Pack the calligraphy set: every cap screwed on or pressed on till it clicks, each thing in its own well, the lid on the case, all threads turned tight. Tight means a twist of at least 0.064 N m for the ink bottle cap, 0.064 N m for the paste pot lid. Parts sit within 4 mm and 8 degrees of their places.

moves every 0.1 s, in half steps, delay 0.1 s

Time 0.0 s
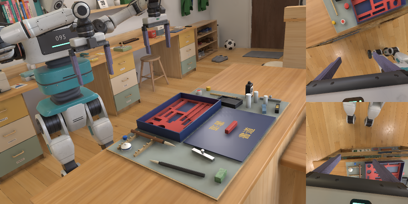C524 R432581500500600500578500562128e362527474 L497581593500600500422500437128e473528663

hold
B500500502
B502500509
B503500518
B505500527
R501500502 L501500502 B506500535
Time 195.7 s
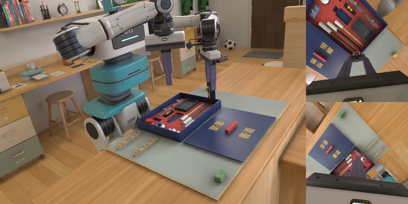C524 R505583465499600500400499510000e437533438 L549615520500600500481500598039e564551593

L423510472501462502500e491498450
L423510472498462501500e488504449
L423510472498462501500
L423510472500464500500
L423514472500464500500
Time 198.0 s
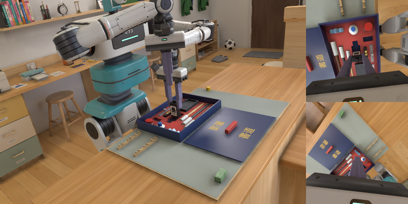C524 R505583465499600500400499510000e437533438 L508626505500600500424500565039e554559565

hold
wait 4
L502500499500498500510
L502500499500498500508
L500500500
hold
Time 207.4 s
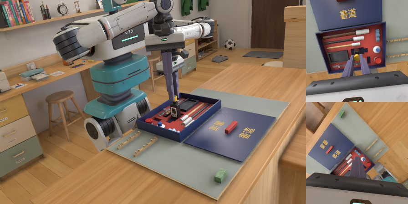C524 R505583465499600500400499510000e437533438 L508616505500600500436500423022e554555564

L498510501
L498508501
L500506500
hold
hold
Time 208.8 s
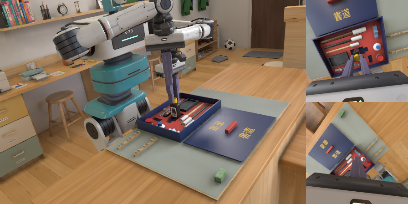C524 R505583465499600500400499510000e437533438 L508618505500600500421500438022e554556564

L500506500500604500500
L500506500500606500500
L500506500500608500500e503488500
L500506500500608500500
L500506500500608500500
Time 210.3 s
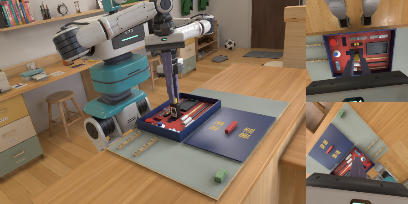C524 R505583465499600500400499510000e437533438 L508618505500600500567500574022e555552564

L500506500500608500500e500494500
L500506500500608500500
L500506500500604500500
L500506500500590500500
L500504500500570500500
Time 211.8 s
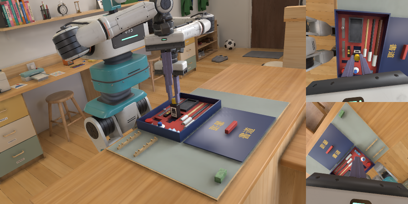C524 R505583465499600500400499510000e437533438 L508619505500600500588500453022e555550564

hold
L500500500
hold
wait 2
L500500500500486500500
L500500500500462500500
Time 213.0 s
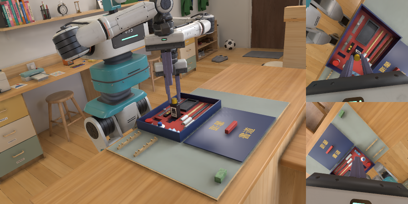C524 R505583465499600500400499510000e437533438 L508619505500600500599500514029e555551564

L500500500500400500500
L500500500500400500500
L500500500500400500500e499502498
L500500500500400500500
L500500500500402500500
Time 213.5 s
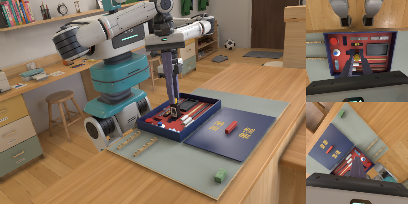C524 R505583465499600500400499510000e437533438 L508619505500600500546500589029e555552564

L500500500502402499500e499502498
L500500500502400499500
L500500500500400500500
L500500500500400500500e501504502
L500500500500400500500
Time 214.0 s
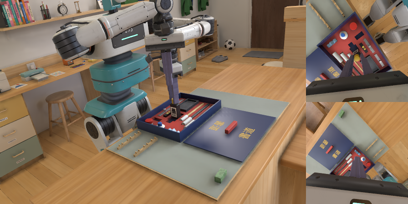C524 R505583465499600500400499510000e437532438 L508619505500600500455500590029e555553564

L500500500500400500500
L500500500500400500500e501502502
L500500500500400500500
L500500500500400500500
L500500500500400500500
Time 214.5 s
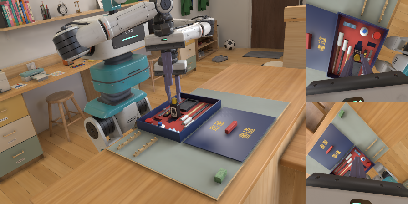C524 R505583465499600500400499510000e437533438 L508619505500600500401500516029e555554564

L500500500500400500500e500504500
L500500500500400500500
L500500500500410500500
L500500500500426500500
L500502500500450500500
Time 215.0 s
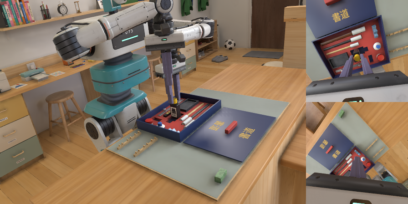C524 R505583465499600500400499510000e437533438 L508619505500600500428500431029e554556564

L500500500500478500500
hold
hold
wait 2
L500500500500500500471
hold
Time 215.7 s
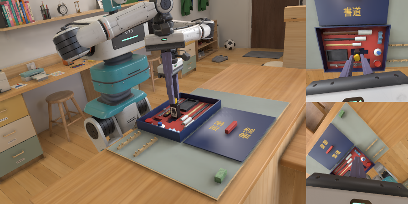C524 R505583465499600500400499510000e437533438 L508619505500600500445500416029e554557564

hold
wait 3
L500502500
L500504500
L500504500500514500500e501496502
L500504500500538500500
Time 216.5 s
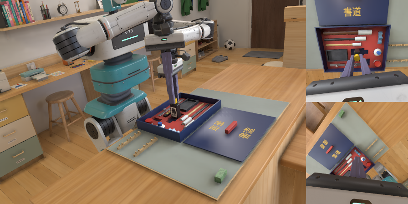C524 R505583465499600500400499510000e437533438 L508619505500600500444500417022e554557564

L500504500500564500500
L500504500500584500500
L500504500501596502500
L500504500501600502500e503490500
L500506500500602500500
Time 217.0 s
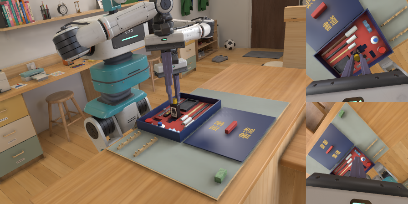C524 R505583465499600500400499510000e437533438 L508619505500600500404500473022e554556564

L500506500500602500500
L500506500500602500500
L500504500501600502500
L500504500501600502500e501492502
L500506500500602500500
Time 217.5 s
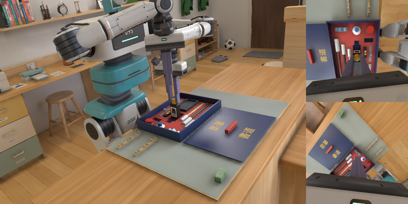C524 R505583465499600500400499510000e437533439 L508619505500600500422500562022e555554564

L500506500500602500500
L500506500500600500500
L500506500501600502500
L501506502501600502500
L500506500500600500500e500496500
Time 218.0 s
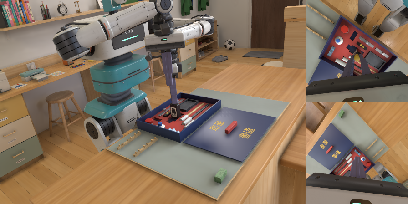C524 R505583465499600500400499510000e437533438 L508619505500600500506500600022e555552564

L500506500500600500500
L500506500500600500500
L500506500500600500500
L500506500500602500500
L500506500500602500500e500494500
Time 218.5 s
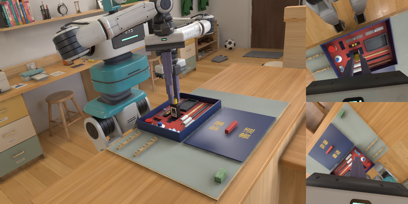C524 R505583465499600500400499510000e437533438 L508619505500600500584500554022e555552564

L500506500500600500500
L500506500500600500500
L501504502500592500500
L501504502500576500500
L501504502500550500500
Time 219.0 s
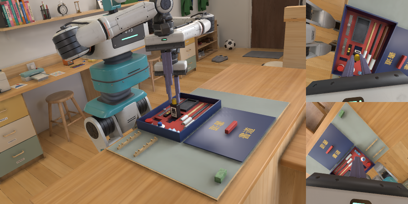C524 R505583465499600500400499510000e437532438 L508619505500600500595500467022e555550564

L500502500502522499500
hold
hold
L501500502
hold
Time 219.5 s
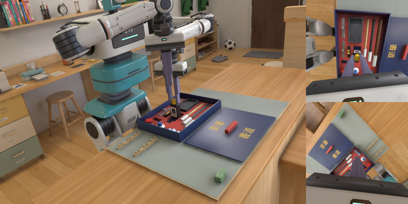C524 R505583465499600500400499510000e437532438 L508619505500600500588500453022e555550563

L500500500500500500500
hold
hold
L500500500500500500510
L500500500500500500507
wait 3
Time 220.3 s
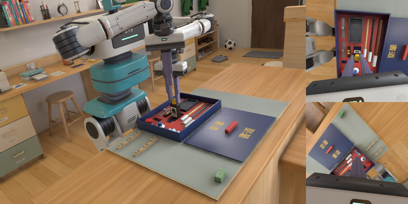C524 R505583465499600500400499510000e437532438 L508619505500600500588500453029e555550563

hold
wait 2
L500500500500486500500
L500500500500460500500
L500502500500432500500
L500502500500410500500
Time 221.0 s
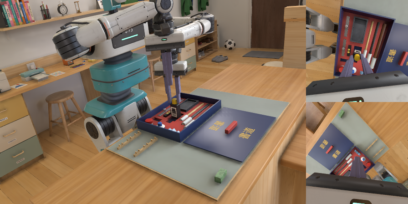C524 R505583465499600500400499510000e437532438 L508619505500600500596500472029e555551564

L500500500500398500500
L500500500499394498500
L500500500499394498500e500498500
L500500500500394500500
L500500500500394500500
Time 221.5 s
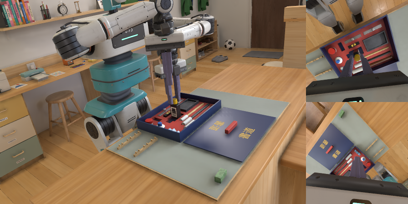C524 R505583465499600500400499510000e437532438 L508619505500600500577500563029e555552564

L500500500500394500500
L500500500500394500500
L500500500500392500500e500502500
L500500500500392500500
L500500500500394500500
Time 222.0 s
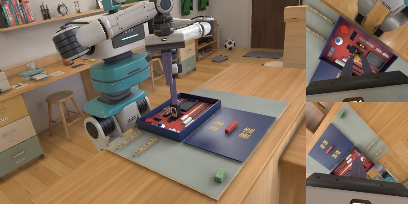C524 R505583465499600500400499510000e437532438 L508619505500600500487500599029e555554564

L500500500500394500500
L500500500500394500500
L500500500500394500500e499502498
L500500500500394500500
L500500500500394500500
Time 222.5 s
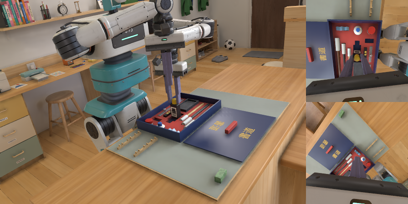C524 R505583465499600500400499510000e437532438 L508619505500600500409500542029e555556564

L498500501501394502500
L498500501501394502500
L500500500500394500500
L502500499500392500500e499502498
L500500500500392500500
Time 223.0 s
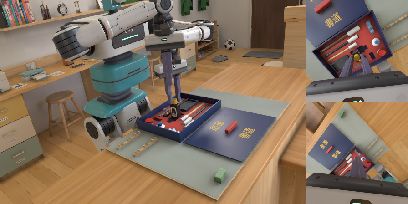C524 R505583465499600500400499510000e437532438 L508619505500600500416500446029e554559564

L500500500500404500500
L500500500500422500500
L500500500500446500500
L500500500500476500500
hold
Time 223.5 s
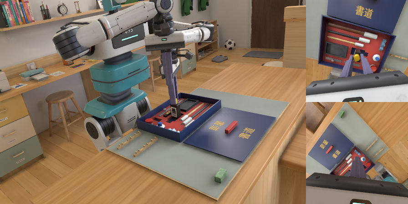C524 R505583465499600500400499510000e437533438 L508619505500600500473500404029e554560564

hold
hold
hold
L500500500500500500471
hold
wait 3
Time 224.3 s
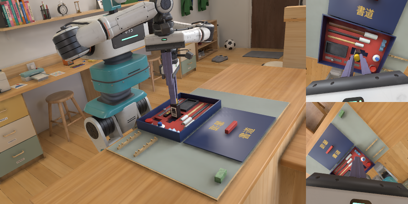C524 R505583465499600500400499510000e437533438 L508619505500600500473500404022e554561564

hold
L500502500
L500504500
L500504500500514500500
L500504500500540500500
L500504500500566500500
L500504500500588500500
L500504500500602500500
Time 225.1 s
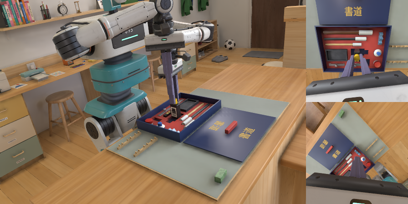C524 R505583465499600500400499510000e437533438 L508619505500600500440500420022e554560564

L500504500500606500500e502484499
L500504500500606500500
L500504500500604500500
L500504500500604500500
L500504500500606500500
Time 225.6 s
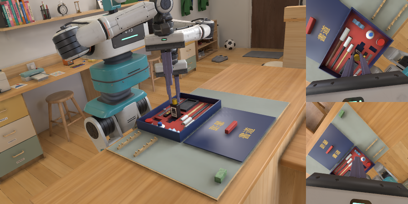C524 R505583465499600500400499510000e437532438 L508619505500600500400500505022e554557564

L500504500500606500500
L499504498500606500500
L499504498500606500500e500486497
L500504500500606500500
L500504500498606501500
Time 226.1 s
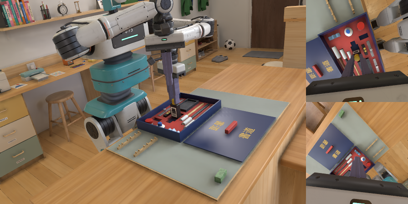C524 R505583465499600500400499510000e437532438 L508620505500600501450500586022e554555564

L500504500498606501500
L498504501500606500500
L497504500500606500500
L500504500500606500500
L500504500500606500500e501492502
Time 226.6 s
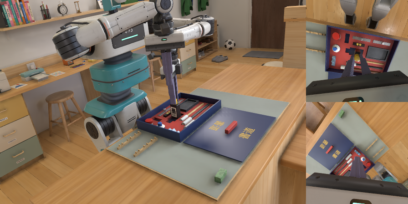C524 R505583465499600500400499510000e437532438 L508620505500600500545500589022e555553564

L498504501500606500500
L498504501501608502500
L498504501501608502500
L500502500500606500500
L500502500500598500500
